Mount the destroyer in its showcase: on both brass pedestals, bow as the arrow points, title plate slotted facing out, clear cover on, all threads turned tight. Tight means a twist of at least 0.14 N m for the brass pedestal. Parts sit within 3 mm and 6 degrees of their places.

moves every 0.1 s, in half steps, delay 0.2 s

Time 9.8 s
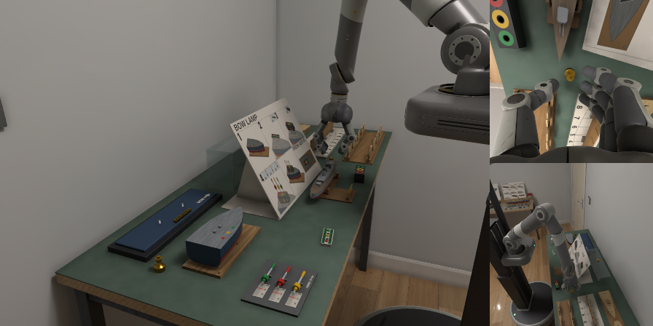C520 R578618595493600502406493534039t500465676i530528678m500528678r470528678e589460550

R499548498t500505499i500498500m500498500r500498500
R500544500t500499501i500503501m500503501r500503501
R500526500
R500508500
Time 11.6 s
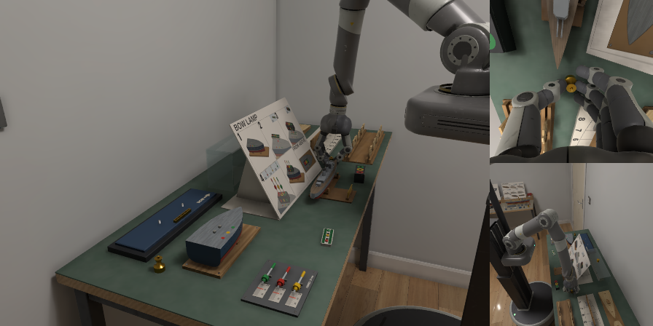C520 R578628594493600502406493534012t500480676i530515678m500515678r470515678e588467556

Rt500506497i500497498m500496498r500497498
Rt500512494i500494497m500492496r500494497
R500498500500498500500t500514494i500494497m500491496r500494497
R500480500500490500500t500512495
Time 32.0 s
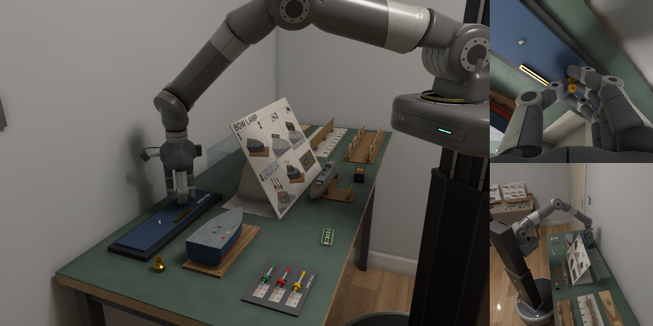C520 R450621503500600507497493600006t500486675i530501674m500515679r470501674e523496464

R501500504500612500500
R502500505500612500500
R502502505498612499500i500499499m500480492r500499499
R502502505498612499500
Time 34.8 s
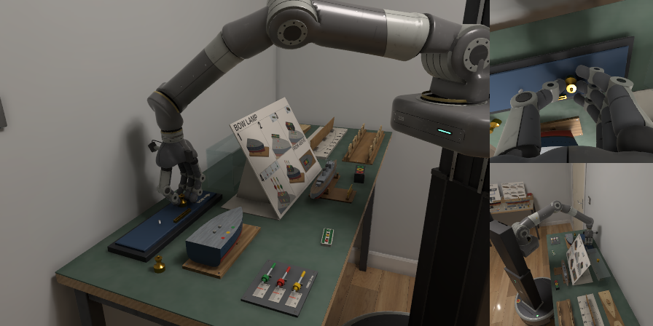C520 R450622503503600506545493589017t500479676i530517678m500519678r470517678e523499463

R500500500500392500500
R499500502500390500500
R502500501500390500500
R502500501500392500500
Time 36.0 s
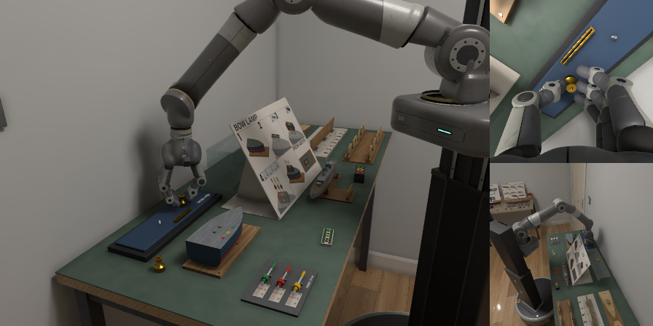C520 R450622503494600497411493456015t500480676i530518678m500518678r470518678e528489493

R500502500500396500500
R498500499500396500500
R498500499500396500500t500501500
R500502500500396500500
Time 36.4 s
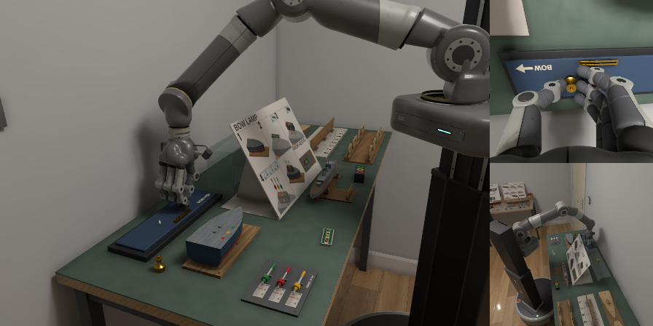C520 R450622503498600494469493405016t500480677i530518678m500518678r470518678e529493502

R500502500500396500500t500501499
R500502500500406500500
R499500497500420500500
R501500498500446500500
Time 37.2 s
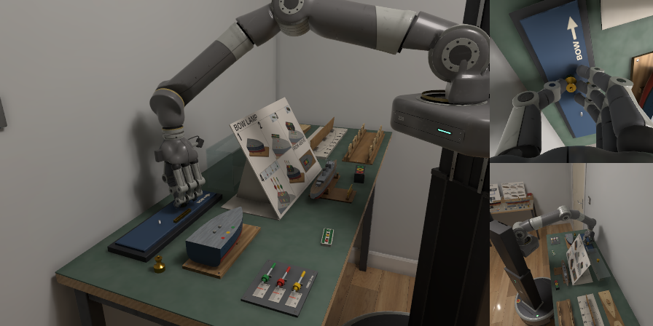C520 R450622503505600495572493431015t500481676i530518678m500518678r470518678e529499506

Rt500504500i500494500m500494500r500494500
hold
Ri500494500m500494500r500494500
Rt500505500i500494500m500499499r500494500
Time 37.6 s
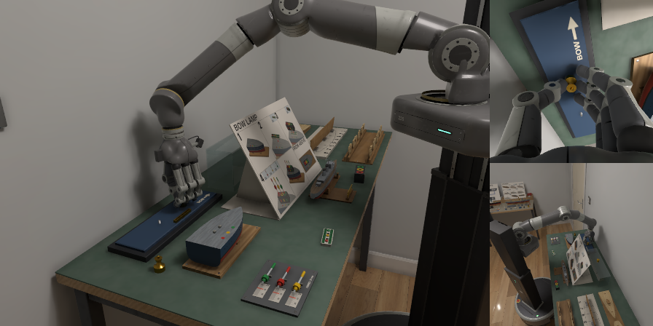C520 R449622503505600495572493431010t500482676i530514679m500515679r470514678e529499506

Rt500501500i500494500r500494500
Rt500508496i500497498m500493497r500497498
Rt500515493i500494496m500489496r500494496
Rt500521490i500493495m500486495r500493495
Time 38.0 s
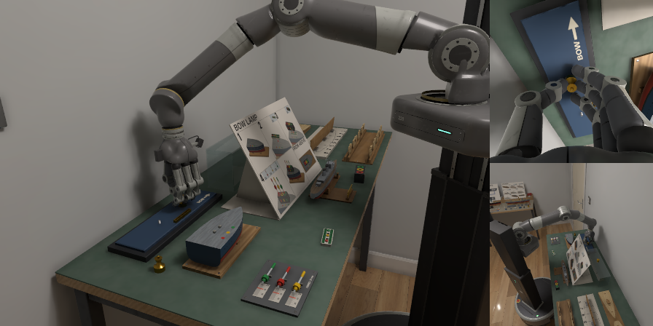C520 R449621503505600495572493431009t500483676i530508678m500515678r470508678e529499506

R503500499500514500500
R503500499502540501500m500485495
R503500499502566501500i500498500r500498500
R503500497500586500500
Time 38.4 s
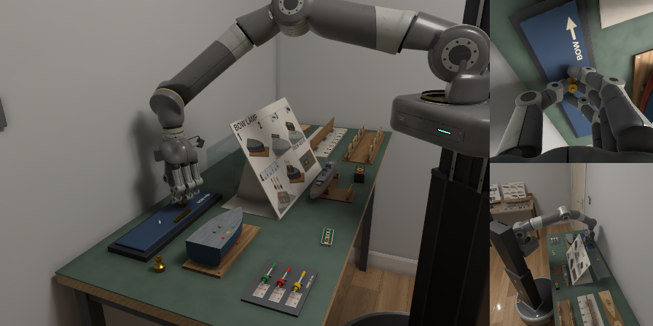C520 R449622504504600495562493422006t500486675i530501674m500516679r470501674e529498506

R503500497500598500500t500517492m500484494
R503500497500602500500t500518492
R501500496500602500500
R501500496500602500500
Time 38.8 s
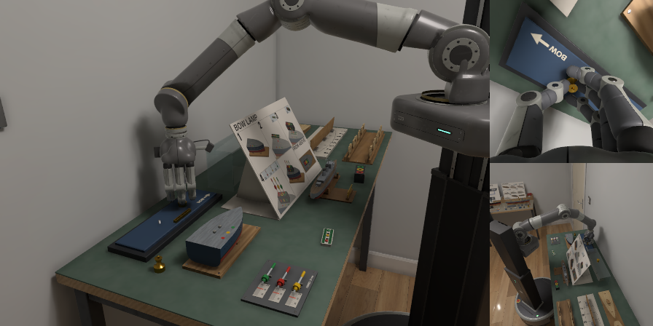C520 R450622504500600493496493400006t500486675i530500674m500516679r470500674e529494503

R499500496503604499500
R499500496503604499500i500499500m500482494r500499500
R499500496502606501500
R498500495500608500500
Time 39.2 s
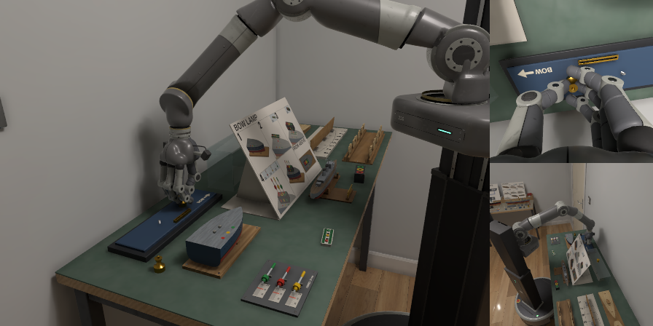C520 R450622504495600495427493432006t500487675i530500674m500516679r470500674e529490497

R497500497500608500500
R497500497501608498500
R496500499503606499500
R496500499503608499500
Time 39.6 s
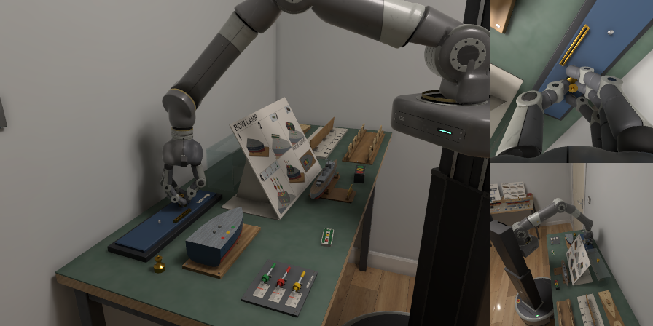C520 R450622503493600500400493507006t500486675i530499674m500516679r470499674e527487486

R496500499501612498500
R496500501500612500500
R496500501500612500500
R497500503501614498500
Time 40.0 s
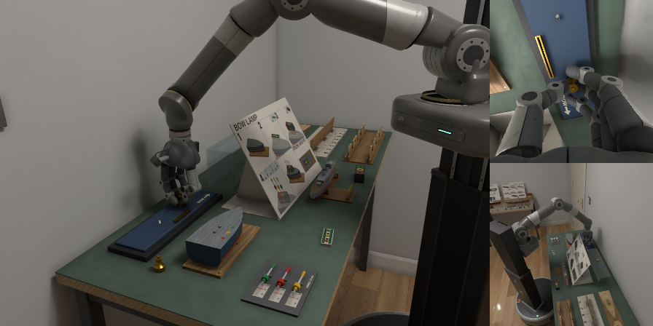C520 R450622503495600505438493578006t500486675i530499674m500516679r470499674e525490473

R497500503501614498500
R499500504500612500500
R499500504500612500500
R501502504500612500500
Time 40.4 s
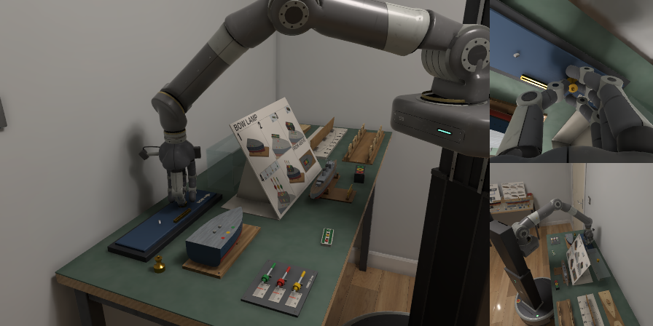C520 R449622503501600507519493598006t500486675i530499674m500516679r470499674e523497463

R501502504500612500500
R502502505500612500500
R502500505500614500500
R503500503499612502500
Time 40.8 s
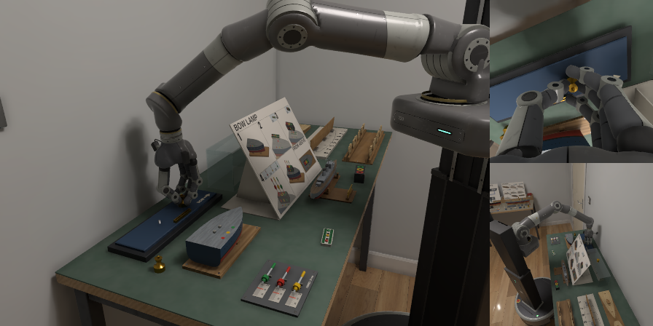C520 R449622503506600504586493550006t500486675i530499674m500515679r470499674e522506459

R503502503499612502500
R504502501500614500500m500481493
R504502501500614500500
R504502501499602502500
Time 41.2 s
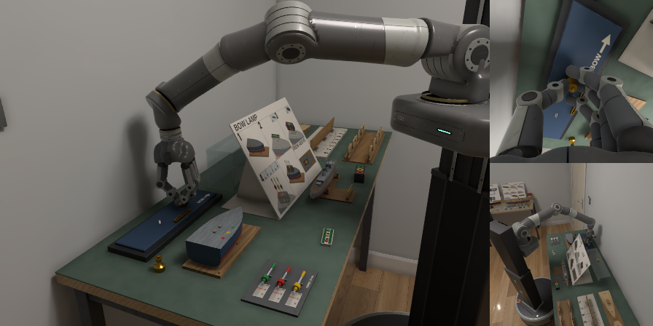C520 R449622503507600498594493468006t500486675i530499674m500515679r470499674e521511458

R504502499499582502500
R503502499500552500500e501514485
R503500499500522500500
hold
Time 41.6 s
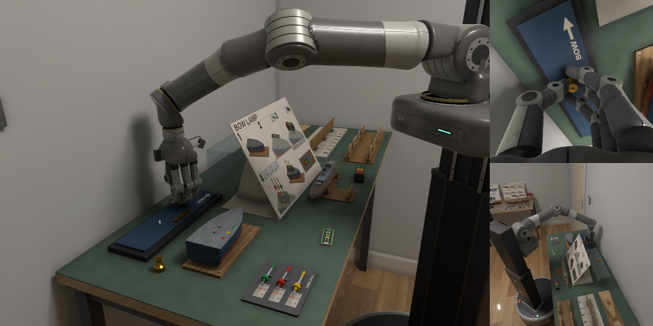C520 R449622504504600494559493419006t500486675i530499674m500515679r470499674e521514456

hold
R503500497502496501500t500513495m500487495
R504500495502486501500t500504499m500496499
R504502495500460500500t500499500i500501500m500501500r500501500
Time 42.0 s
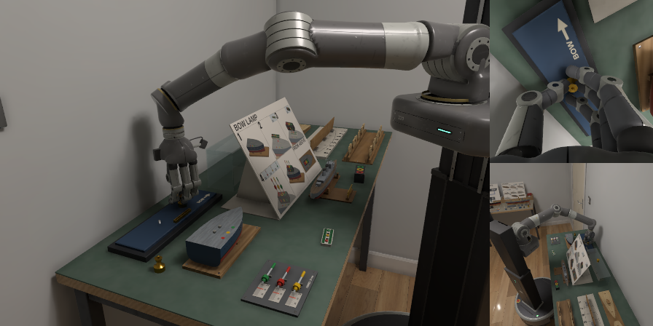C520 R449622504504600494558493419006t500486676i530499674m500515679r470499674e521514455

R503502497500434500500t500498499i500503500m500503500r500503500
R503502497500410500500t500498499i500504500m500504500r500504500
R501502496500396500500t500497499i500507501m500505500r500507501
R499500496500390500500t500496500i500512503m500503500r500512503
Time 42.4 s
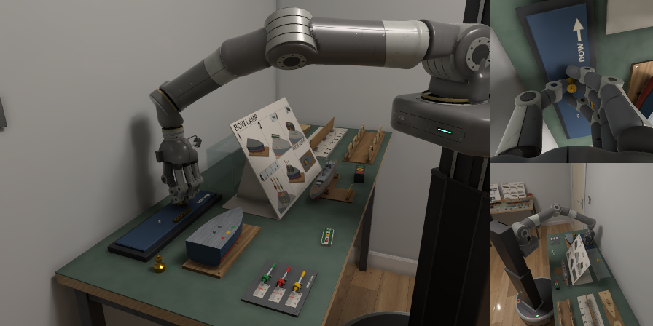C520 R450622504506600497588493453012t500482676i530501674m500517679r470501674e521512457

R499500496500388500500t500496500i500512503m500500499r500512503
R501500498500388500500t500496500i500510503m500498499r500510503
R500500500500390500500i500506502r500506502
R500500500500392500500t500499500i500504501r500504501
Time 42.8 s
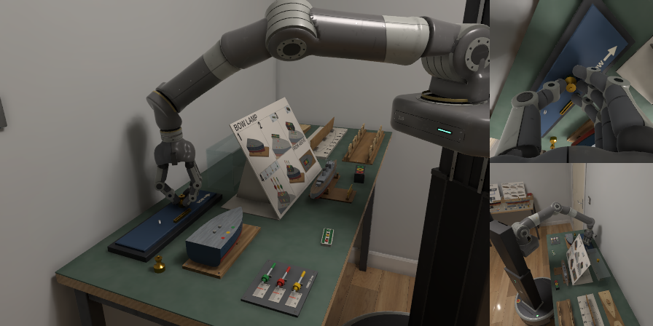C520 R450622503506600502593493535018t500478676i530514677m500519679r470514677e521507459

R500498500500390500500t500502500
R500498500500390500500t500503500
R500500500500390500500
R500500500500392500500
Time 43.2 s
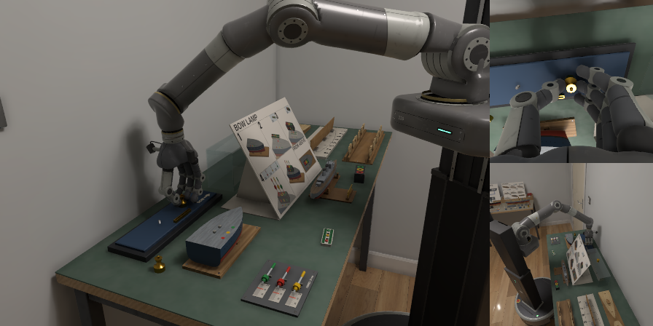C520 R450622503503600506536493593017t500478676i530517678m500519679r470517678e523500462

R502500501500392500500
R502500501500392500500t500501500
R500498500498392499500
R500500500498390499500
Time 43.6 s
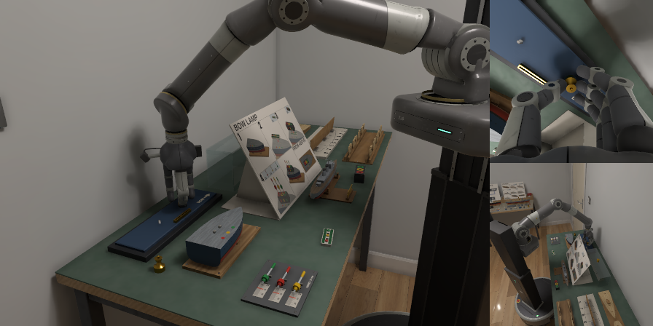C520 R450622503497600506455493589016t500479676i530518678m500519679r470518678e524492469

R501500503500390500500
R502500501500392500500
R500500500500392500500
R500500500500392500500
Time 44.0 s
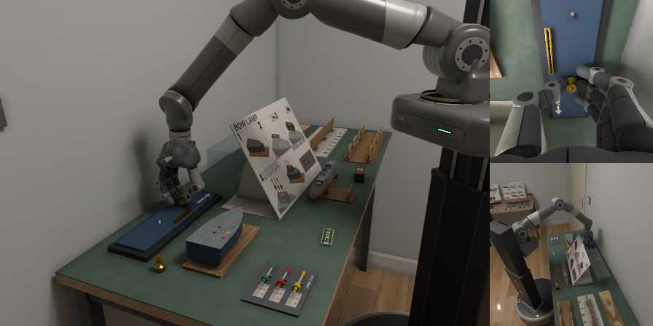C520 R450622503493600502404493526015t500480676i530518678m500518679r470518678e526488481

R499500502498396499500
R499500502498396499500
R499500502500396500500
R500500500500396500500
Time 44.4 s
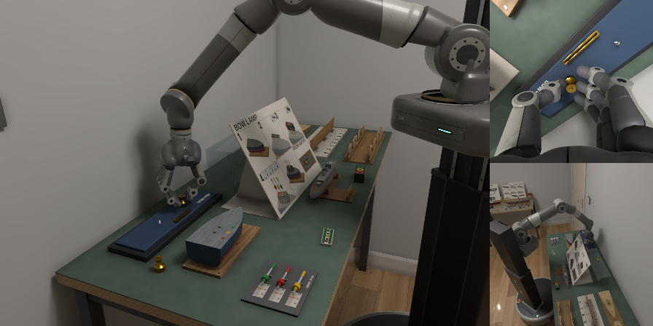C520 R450622503494600496415493448015t500480676i530518678m500518679r470518678e528489493

R501500498500396500500
R500500500500398500500
R500502500500396500500
R500502500498396499500
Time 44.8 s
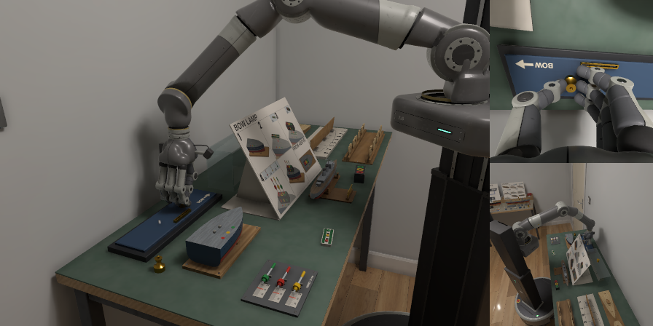C520 R450622503498600494478494403015t500480676i530518678m500518679r470518678e529493501

R498500499500396500500
R500500500500406500500
R499500497500420500500
R501500498500446500500
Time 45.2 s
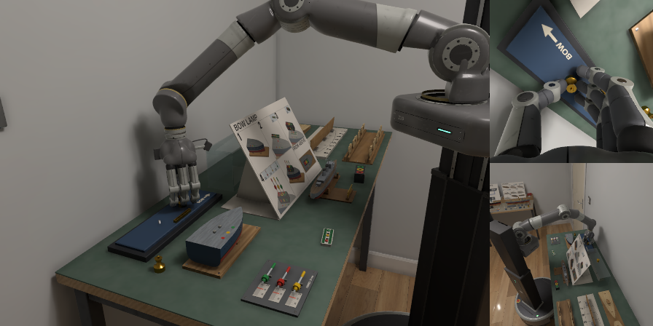C520 R450622503503600494552493415015t500480676i530518678m500518679r470518678e529497505

R500500500500476500500
hold
hold
hold
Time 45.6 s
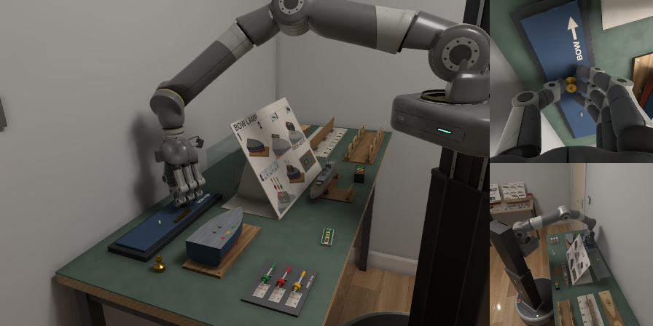C520 R450622503505600495572493431015t500480676i530518678m500518679r470518678e529498506

Rt500505500i500496500m500494499r500496500
hold
Ri500496500m500494499r500496500
Rt500500499i500495500m500500499r500496500
Rt500500499m500500499r500496500
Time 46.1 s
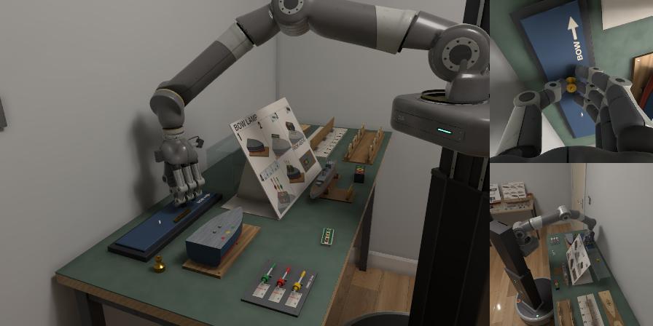C520 R449622503505600495572493431010t500482676i530514678m500515678r470514678e529498506

Ri500495500r500496500
Ri500495500r500495500
Ri500501500m500501500r500501500
Rt500505498i500499499m500498499r500499499
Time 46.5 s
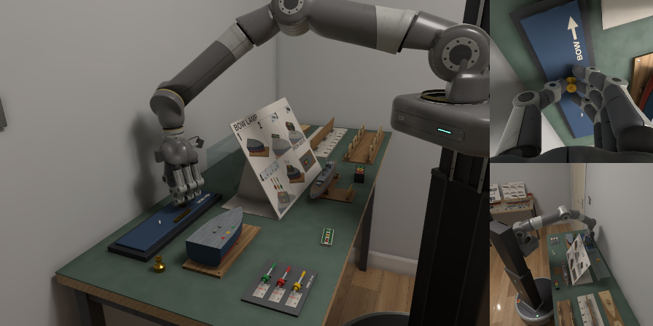C520 R450622503505600495572493431011t500481676i530509678m500516678r470510678e529498506

Ri500500499
R500500500500514500500t500506498i500498499r500498499
R500500500500538500500m500497500
R502498501500562500500t500506499
R502498501498584499500t500506498i500498499m500496499r500498499
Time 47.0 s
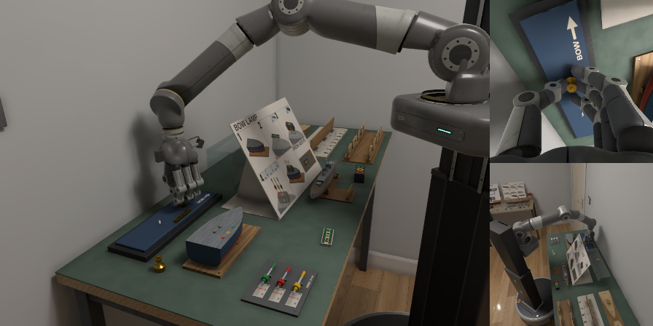C520 R449622503504600495566493425009t500483675i530508677m500515677r470509677e529498505

R502500501498596499500
R503500499500598500500t500507497i500498499m500494498r500498499
R503500499500600500500t500507497i500498500r500498500
R503500499500604500500t500508497m500493498r500498500
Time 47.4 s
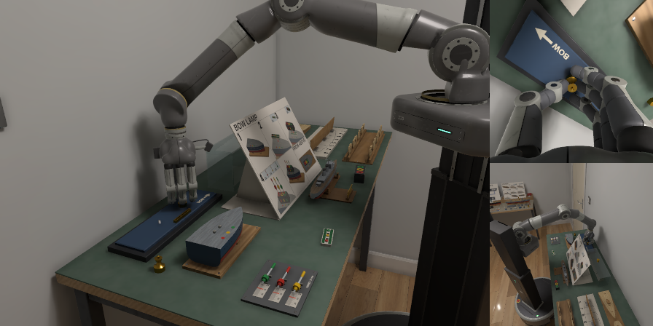C520 R449622504500600493507493401008t500484675i530507676m500516678r470507676e529494503

R501500498500604500500t500509497i500498500
R501500496500604500500i500498499m500492497r500498499
R501500496500604500500t500510496i500498499m500491497r500498499
R499500496500604500500t500511496i500498499m500490497r500497499
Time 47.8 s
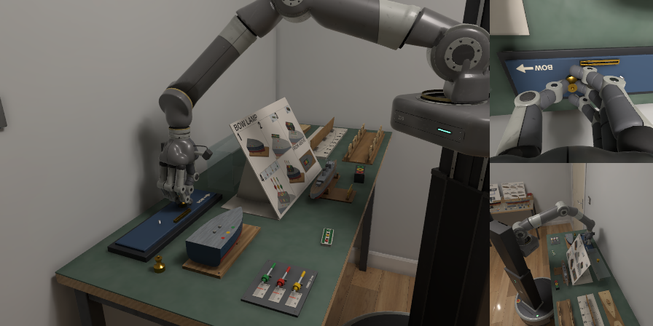C520 R450622504495600495434493425008t500485675i530505676m500516678r470505676e528490496

R499500497500604500500t500511495i500498499m500490496
R499500497500604500500t500512495i500498499m500489496
R497500497501604498500t500513495m500488496r500498500
R497500497501604498500t500513494i500498499
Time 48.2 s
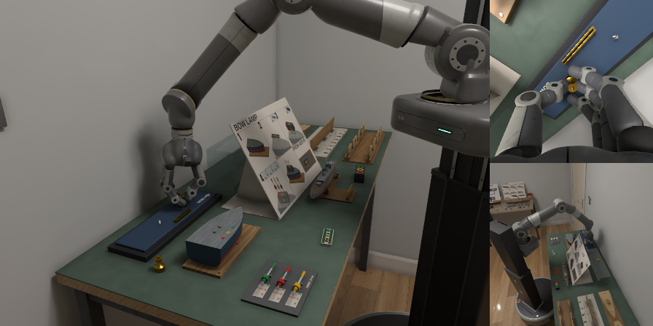C520 R450622504493600499400493495007t500485675i530503675m500516678r470503675e527488486

R496500499502604501500t500514494m500487495r500498499
R496500499502604501500t500515494i500498500r500498499
R496502499500604500500t500516493i500498500m500486495
R496506499500604500500i500498500
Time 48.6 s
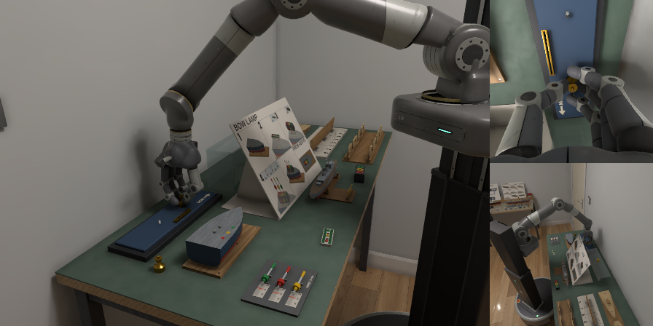C520 R450622503495600505427493568007t500486675i530501674m500516678r470501675e525490473

R496510501500604500500t500517492i500497499m500484494r500498499
R496514501501604498500
R496518501501598498500
R497522501500580500500
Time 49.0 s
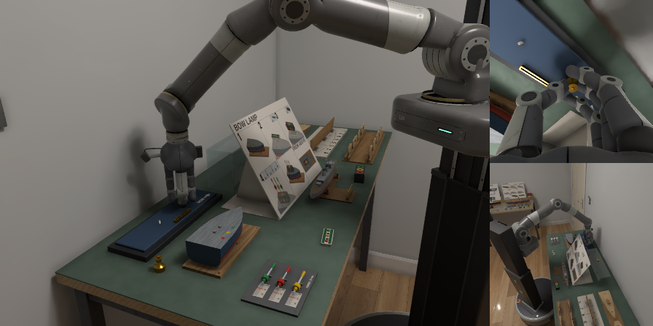C520 R450622503499600507498493600007t500487675i530498674m500516678r470499674e523497464

R497524503498568499500t500517492m500485495
R499522504498564499500
R499522504498564499500
R500522506498564499500
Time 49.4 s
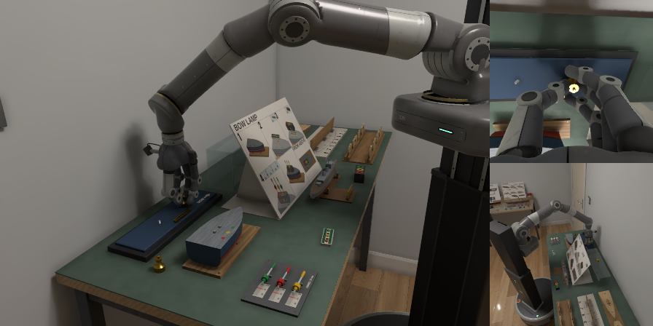C520 R449623502504600507555492583006t500488674i530498674m500518678r470498674e522503460

R502522507498564499500
R502522507497566501500
R502522505497566501500
R504522506498564499500
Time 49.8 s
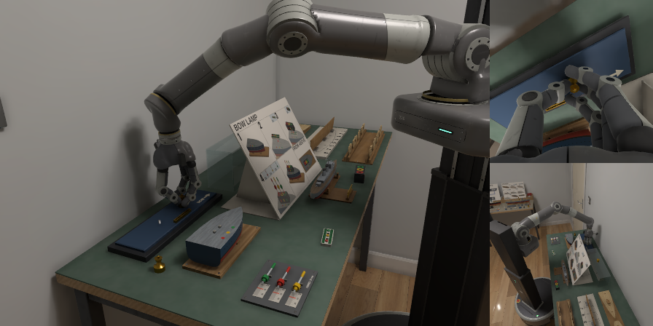C520 R449623502506600504588492546006t500489674i530498674m500519678r470498674e521508459

R504522506500564500500
R505522504499566502500
R505522504499566502500
R505522504497564501500
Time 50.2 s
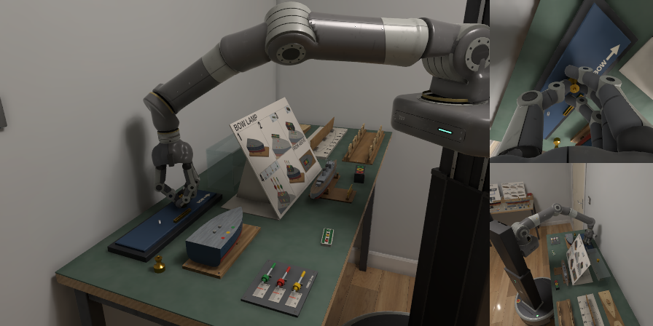C520 R448623503507600501600493498006t500489674i530498674m500519678r470498674e521512459

R506522502500564500500
R506522502500566500500
R506522500499566502500
R506522500499566502500
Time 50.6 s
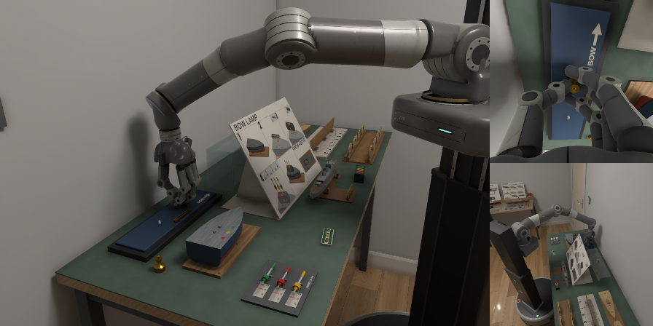C520 R448623504507600497587493451006t500489674i530497674m500519678r470498674e521514459

R506520500500556500500
R508514501500532500500
R509508499
R509504499
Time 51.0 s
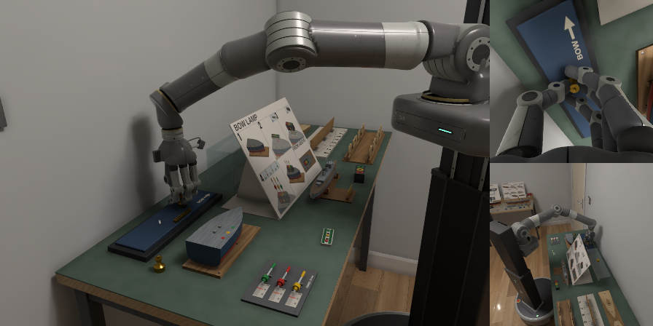C520 R449623504504600494558493419006t500489674i530497674m500519678r470498674e521515457

R510502497
hold
R509502499
hold
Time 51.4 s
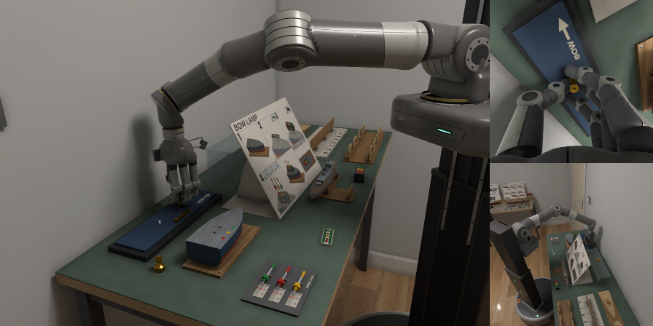C520 R449622504504600494557493418006t500488674i530497674m500517679r470498674e521514456

hold
R509500499t500510495m500491497
Rt500502499m500498499
R509498499t500499500i500501500m500501500r500501500e501502490
R507494498t500498500i500503500m500503500r500503500
R504480499500498500500t500498499i500505500m500505500r500505500
R503464499500490500500t500495499i500511501m500507499r500511501
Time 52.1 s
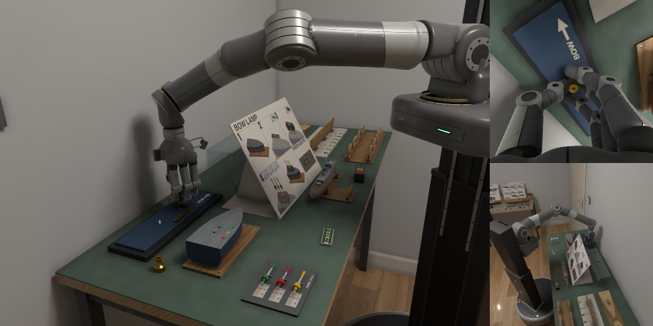C520 R450622504504600494556493418009t500485675i530498674m500518679r470499673e521514455

R501458490500462500500t500486499i500521503m500510499r500517502
R501464479501432498500t500483500i500518503m500511499r500518503
R497472465501410498500t500489501i500519503m500506500r500519504
R497478454500398500500t500496501i500512502m500501500r500513503
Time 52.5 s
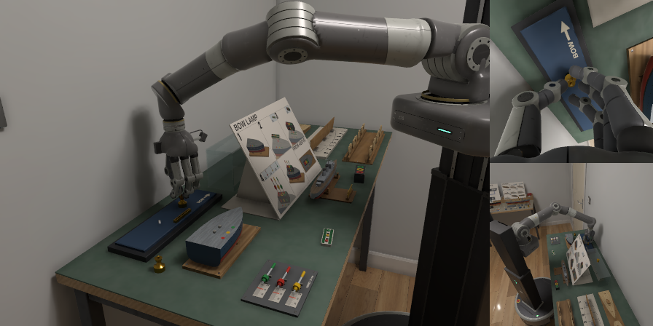C520 R450615503505600495572493431026t500476675i530512675m500526678r470512675e522507454

R497486448500394500500i500508501
R497490448500392500500i500504501r500504500
R496494446500392500500m500499500r500502500
R496496444500392500500
